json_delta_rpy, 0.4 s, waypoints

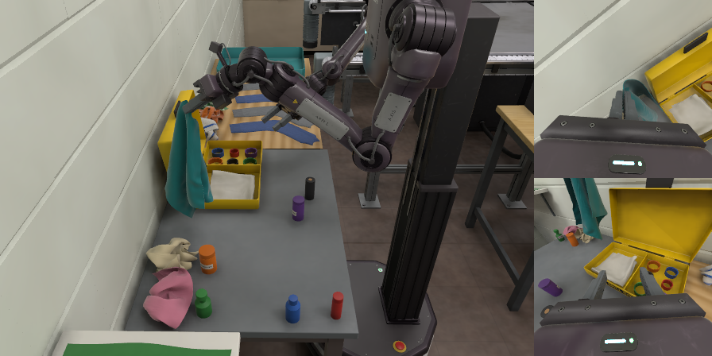R 400 -193 192, 75 51 -42, 57 -82 0, 60. L 599 135 414, 80 -12 -59, -45 -78 -45, 3. Base. Camera 369 1114 905, 3 -81 -59, -100 -2 -2

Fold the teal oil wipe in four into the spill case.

{"right": {"position": {"x": 0.0, "y": 0.3, "z": 0.1}}, "left": {"position": {"x": -6.0, "y": -4.7, "z": 21.5}, "rotation": {"roll": -14.4, "pitch": -2.2, "yaw": 8.8}}}
